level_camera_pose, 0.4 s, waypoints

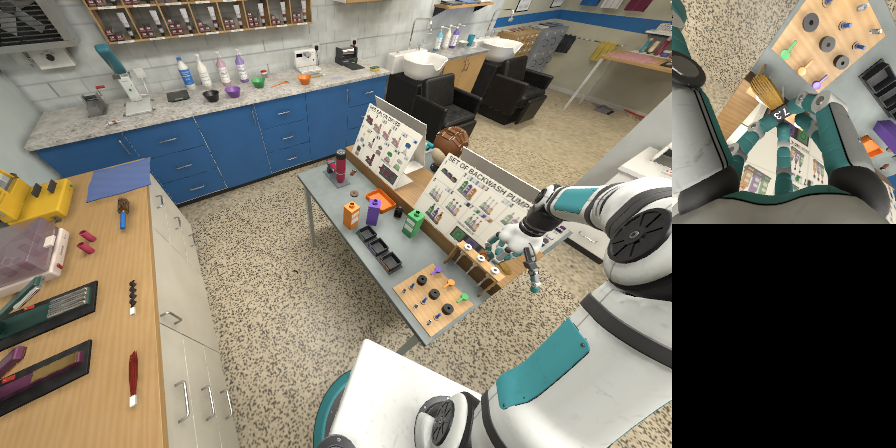R 531 624 379, 0 100 0, -30 1 95, 93, tips 0 -119 127, 18 -3 144, 13 18 147, -14 18 146, -17 -3 143. Base. Head 25 50. Camera 903, 0 77 64, 100 0 0
R633656345500600500470501595093t500500500i500500500m500500500r500500500l500500500 B500500500 E500500

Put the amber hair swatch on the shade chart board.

R633656344500600500470500595094i486501492l514501492 B517399498
